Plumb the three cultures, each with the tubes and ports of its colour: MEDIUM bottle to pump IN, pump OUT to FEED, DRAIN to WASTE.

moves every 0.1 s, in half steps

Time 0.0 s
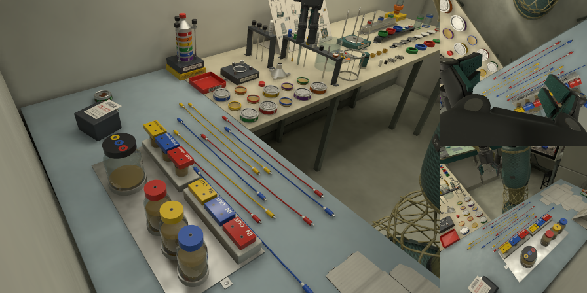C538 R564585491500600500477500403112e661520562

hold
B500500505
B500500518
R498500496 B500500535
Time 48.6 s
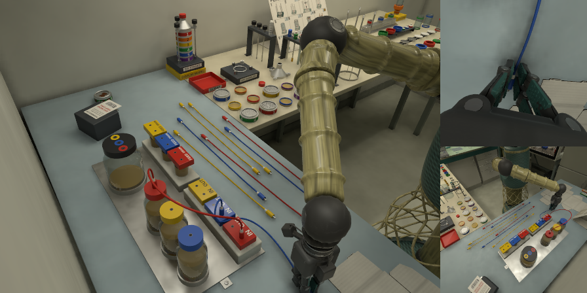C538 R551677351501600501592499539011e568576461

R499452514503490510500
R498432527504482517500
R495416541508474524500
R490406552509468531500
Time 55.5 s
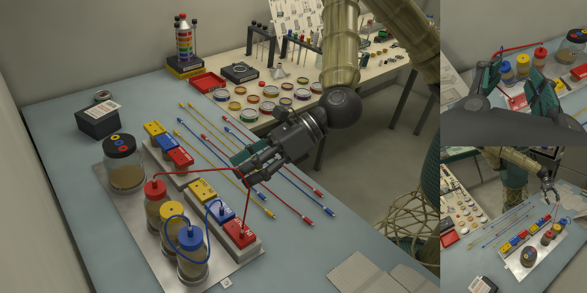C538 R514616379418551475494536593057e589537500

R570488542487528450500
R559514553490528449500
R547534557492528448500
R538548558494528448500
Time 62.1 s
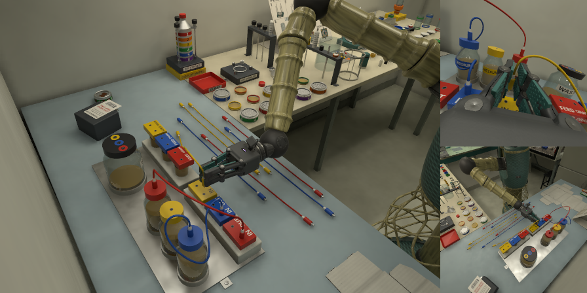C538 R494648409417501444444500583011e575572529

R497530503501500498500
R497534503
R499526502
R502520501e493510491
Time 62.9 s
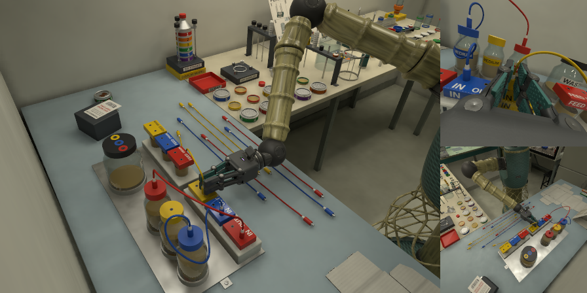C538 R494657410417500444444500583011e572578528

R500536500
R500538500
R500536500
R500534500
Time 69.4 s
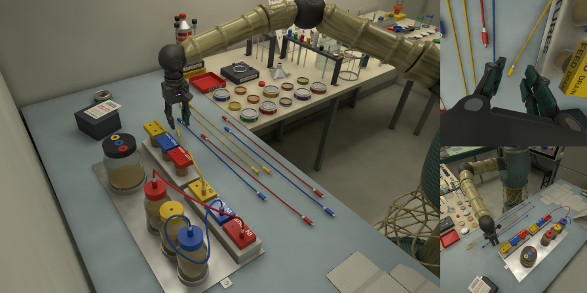C538 R466663494502600501409502459041e575580536

R497554501500522500480
R499556502500518500500
R500550500500512500500
R501538498
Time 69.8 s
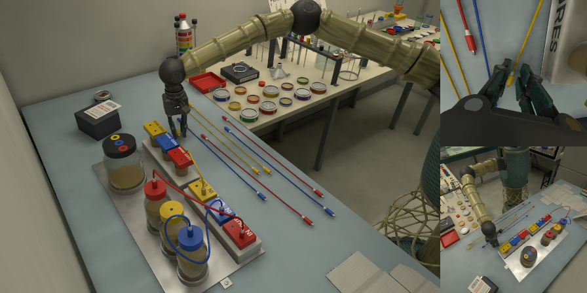C538 R465676494502600501404502472020e573586535

R502524501
R502512501501500503480
R500504500
R501502498500500500500
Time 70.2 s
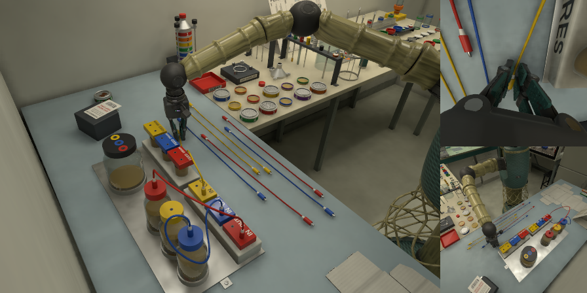C538 R466678494501600502404501473011e573587536

hold
hold
hold
R501492496
R505482491500504500500
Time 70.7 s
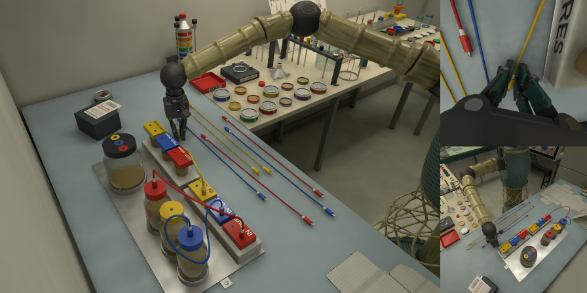C538 R466678494501600501404502473011e573587535

R510466485503512503500
R515456478504522506500
R519448469505534508500
R523446464506542511500e520434488
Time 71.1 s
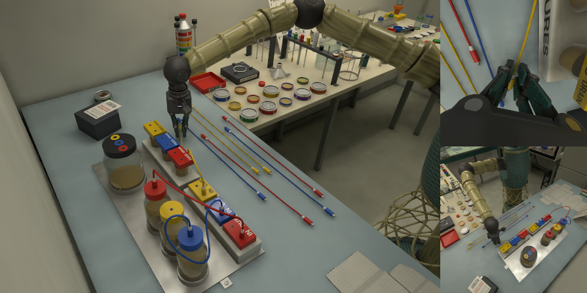C538 R468669489498600504401498489011e575579536

R529446458509548516500
R534448451510552519500
R539452444509552521500
R540454442510552525500
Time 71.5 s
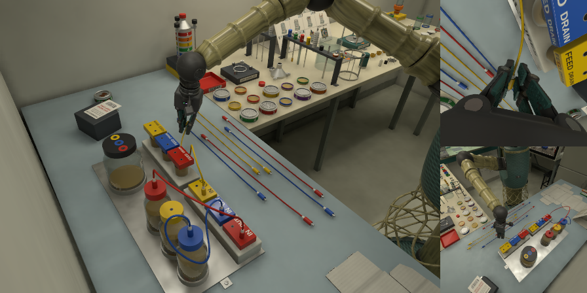C538 R475659480487598514405484525011e580562530

R542452437510550530500
R546450430509548531500
R551448423508546535500
R555446420509542538500
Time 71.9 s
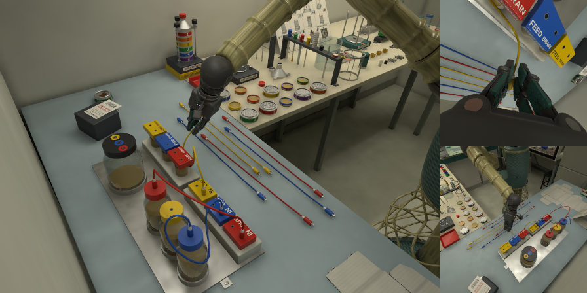C538 R484650467473593526423463551011e587543516

R557442415508536540500e549410390
R559440409505530543500
R558440405502522544500
R557440404500514543500
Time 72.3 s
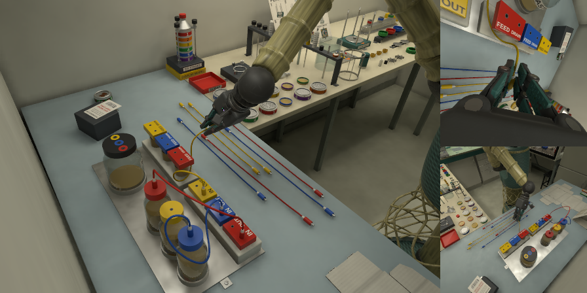C538 R498636446451577540456438565011e599525492

R553440403494506543500
R548438398490500541500
R540438397486492542500
R529440393480486540500
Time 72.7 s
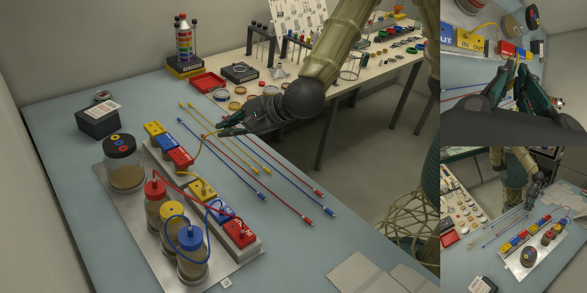C538 R508622424429560536478432570011e613514474

R509446394475480537500
R490452399469474535500
R467462408465470534500
R449474416462468530500
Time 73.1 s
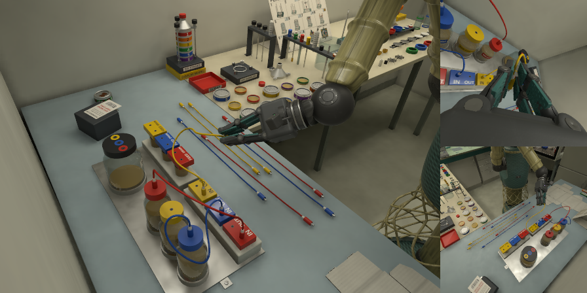C538 R506612402411544511482443580011e617511469

R436490428458466526500
R429500440455464523500
R431512452453464521500
R435522458455464517500
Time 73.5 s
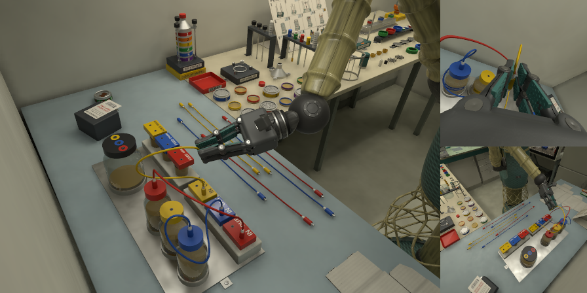C538 R493611388406526477469466589011e599525483

R439532463454466514500e386630600
R443538469455468510500e404628576
R454546476462472509500e420626563
R464550482470476505500
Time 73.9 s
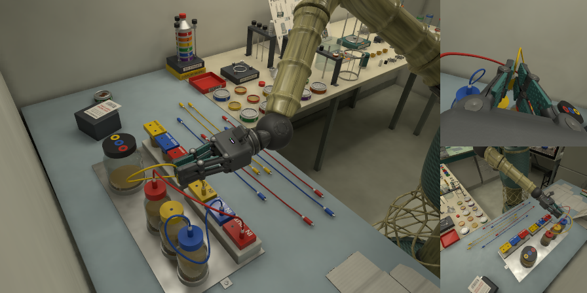C538 R482617380412510453452489587011e579550498

R472546489480484503500e445614547
R478538496489492502500e462584530
R487526499e480548514
R494514500e490522503
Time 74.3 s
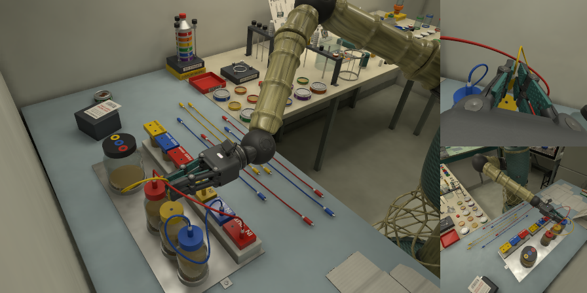C538 R477626377417502444444499583011e570568505

R497508501e497508501
Re499502497
hold
hold
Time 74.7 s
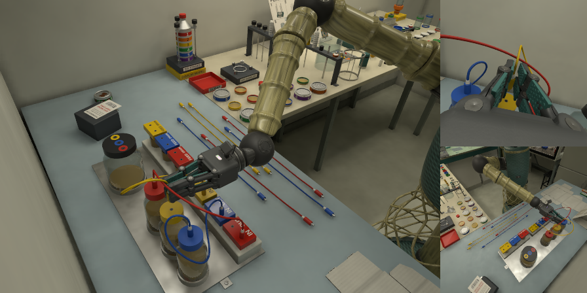C538 R477627377417502444444499583011e570568505

hold
R499512504497500501500
R498526506
R498530506
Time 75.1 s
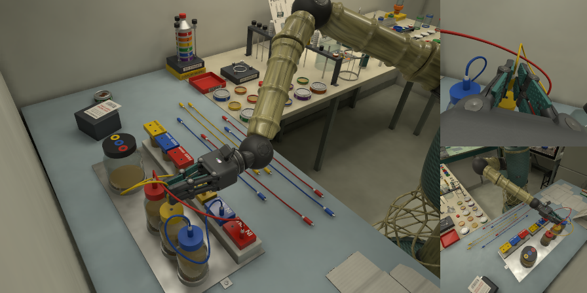C538 R476631378417501444444500583011e569571505

R499526502
R503520499
R503518499
R500520500
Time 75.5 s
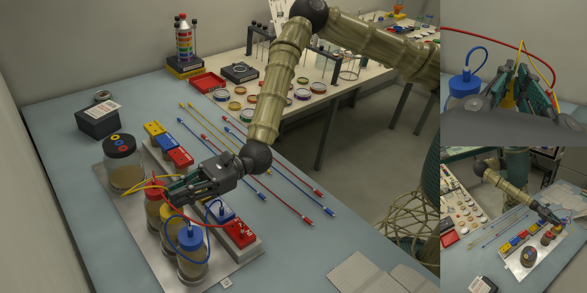C538 R477635378417500444444500583011e568575506

R500522500e497508497
R500530500
R498536499
R498540499
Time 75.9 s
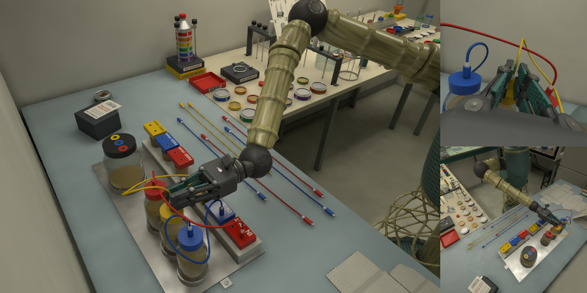C538 R477637378417498444444500583011e567577505

R498538499
hold
hold
R498524499
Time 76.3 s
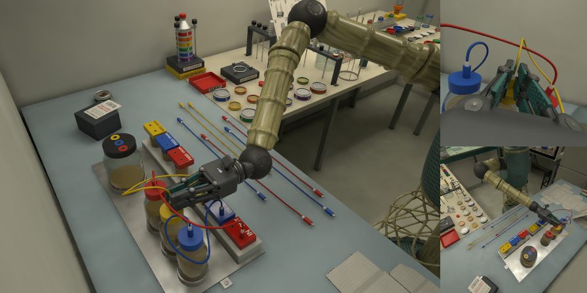C538 R477637378417497444444500583011e566578505

R498512499
R498502499
R498494499
hold
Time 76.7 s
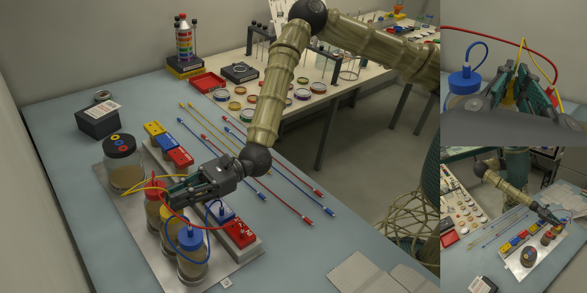C538 R477637378417500444444500583011e567576505

hold
R501494498
hold
hold
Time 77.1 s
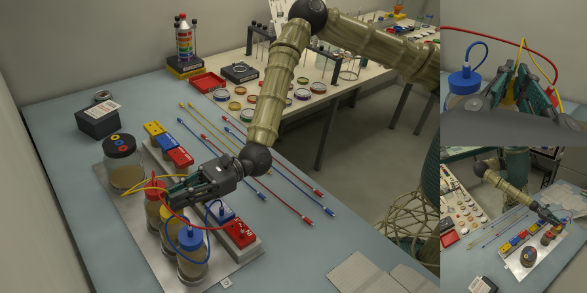C538 R477637378417501444444500583011e567576505

R500496500500500500510
R500498500500500500509
R500500500
hold
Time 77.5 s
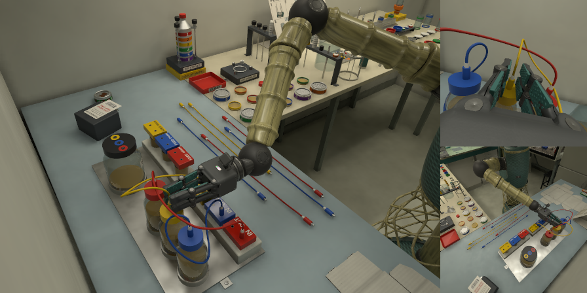C538 R476637378417501444444500583020e567575505

R507500503
R518492509
R530478518497504497500e513472516
R536468525495508492540e521454519
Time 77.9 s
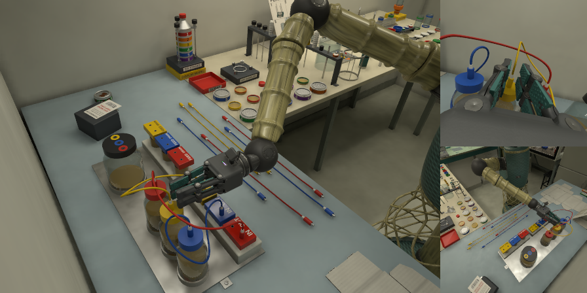C538 R481634381416502446446502584020e569573508

R542456529492514482500
R545446533489522472500
R546442531486528464500
R547444529484532459500
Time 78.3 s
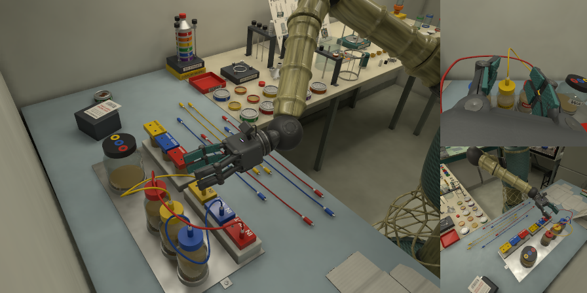C538 R490622388410516459463520591060e576558511

R549452530485532456500e556410494
R553458536486532454500
R558466538485532451500
R561478541485530451500
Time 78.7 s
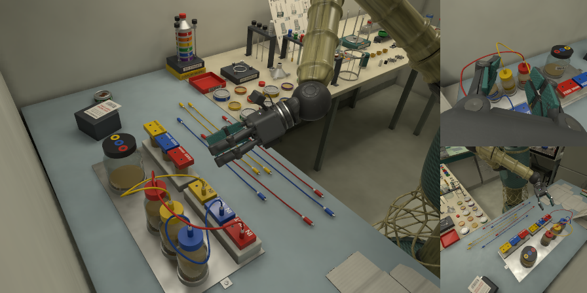C538 R502614396413543477494538592060e588541512

R564494546487530450500
R564506551487530450500
R562520550487530450500
R557536552490528449500
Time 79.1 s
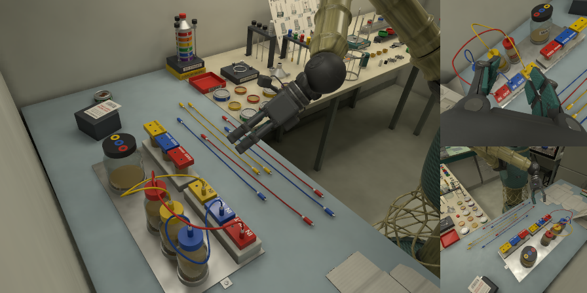C538 R516616407429570489529543586060e595535519

R548550553492528448500
R543560549492528448500
R536572544492528448500
R531580542495526447500
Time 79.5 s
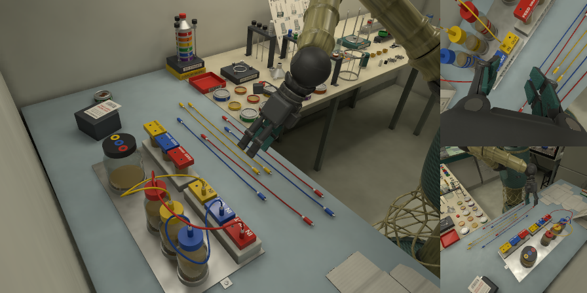C538 R525630417459591496559530575060e593541526

R522586537497526447500
R517588528499526452500
R514586520501522460500
R510578513502518467500
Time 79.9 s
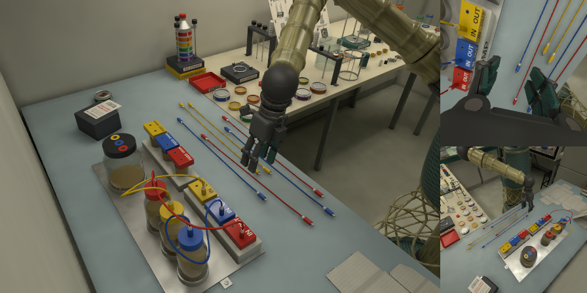C538 R529648423490600500578508562060e585552527

R507566509501512477500
R504552506501508486500
R503534503501506492500
R502520501500502496500
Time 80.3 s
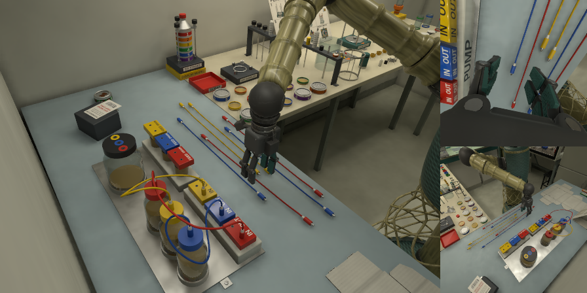C538 R530658424500600501582499558060e580559525

R500510500501500498500
hold
hold
hold
hold
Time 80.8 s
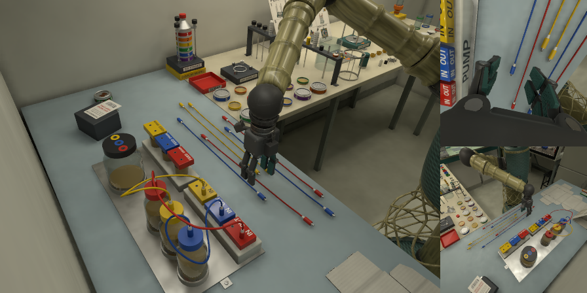C538 R530659424501600501582499558060e579560525

hold
R503516499498500499460
R504536500e489522502
R506558500501500498500e484530498
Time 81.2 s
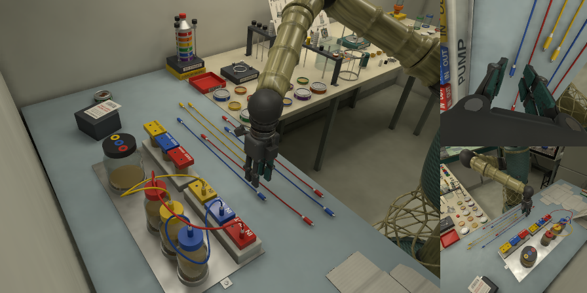C538 R530664424501600500582499558022e578562525

R506570500
R504564500
R502548501
R500530500
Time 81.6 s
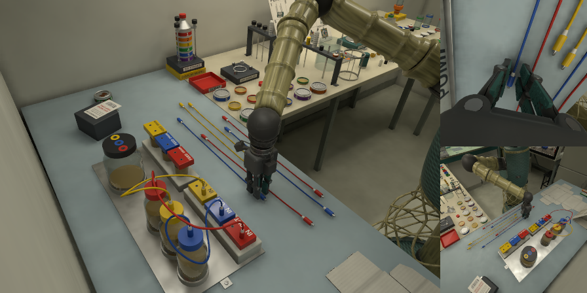C538 R531677424502600501582498558020e575568523

R500516500500500500480
hold
hold
R500502500
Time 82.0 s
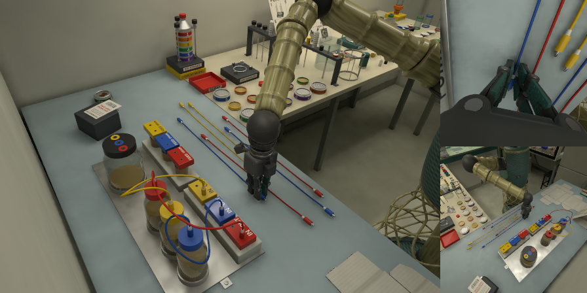C538 R531678424502600501582498558011e574569523

hold
hold
R499490497499498502500
R497478497500496504500
R495462496501492513500
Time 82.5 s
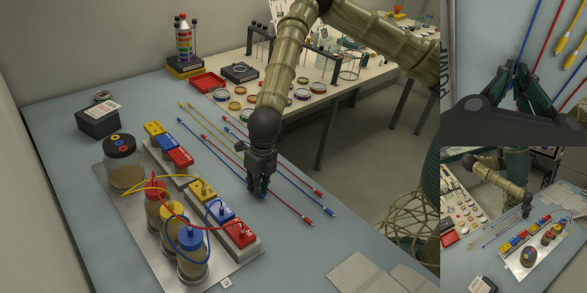C538 R530675424499600501580500560011e575567523

R494452493504484523500
R490446492506476534500
R487444489507470542500
R484446485510468547500e530440488
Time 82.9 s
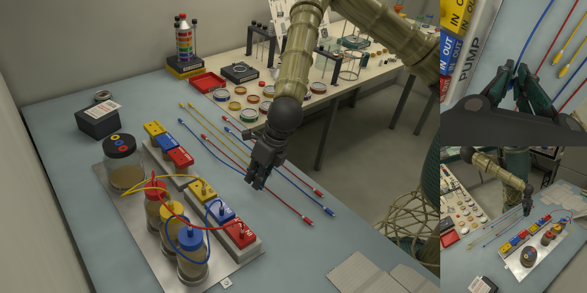C538 R528663422473596502565517574011e581556522

R484452485509466549500
R482456485509466549500
R481454482509466549500
R480456479508464550500
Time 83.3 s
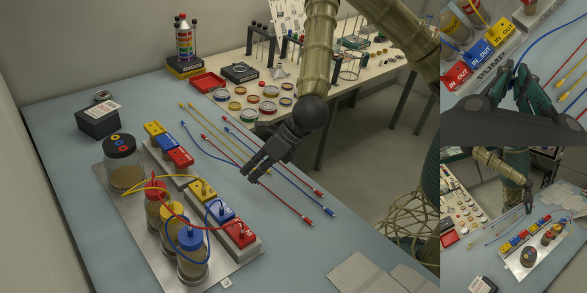C538 R523654419440580497535530589011e586545519

R479458477508464550500
R476460478509466549500
R475460477509466549500
R472464474506464550500
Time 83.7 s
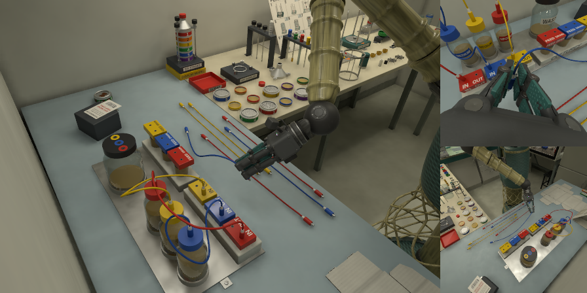C538 R519646414420558485504531595011e588543519

R470472473506464550500
R465480474508466550500
R464488471508466550500
R462498470508466550500
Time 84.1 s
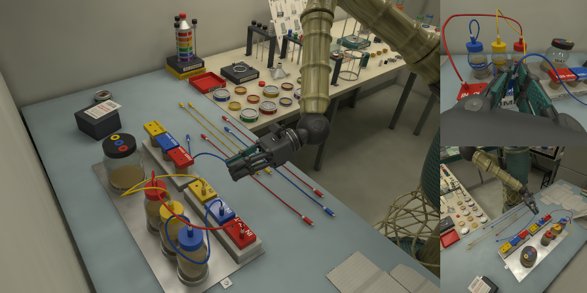C538 R511641407411524462465518592011e583552522

R461508472507466548500
R463518475506472539500
R464524475505478530500
R471526480503486520500e475546492
